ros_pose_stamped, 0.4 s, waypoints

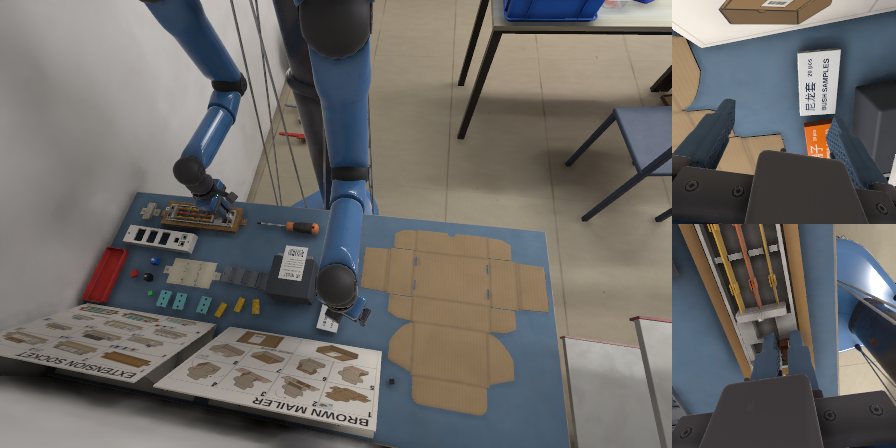R 294 -142 35, 0 0 -100, -94 -35 0, 13. L 388 360 107, 0 0 -100, 0 -100 0, 94. Base. Camera 504 496 921, -34 -30 -89, -50 86 -10
right_pose: {position: {x: 0.2943, y: -0.1415, z: 0.0350}, orientation: {x: 0.820, y: -0.572, z: -0.001, w: 0.002}}
right_gripper: {position: 0.0127}
left_pose: {position: {x: 0.3876, y: 0.3597, z: 0.1070}, orientation: {x: 1.000, y: 0.000, z: 0.000, w: 0.000}}
left_gripper: {position: 0.0940}
base: {forward: 0.0000, left: 0.0000, turn_left: 0.000}

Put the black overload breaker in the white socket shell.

right_pose: {position: {x: 0.3211, y: -0.1500, z: 0.0686}, orientation: {x: 0.866, y: -0.501, z: 0.000, w: 0.002}}
right_gripper: {position: 0.0247}
left_pose: {position: {x: 0.3876, y: 0.3597, z: 0.1069}, orientation: {x: 1.000, y: 0.000, z: 0.000, w: 0.000}}
base: {forward: -0.0001, left: 0.0001, turn_left: 0.000}
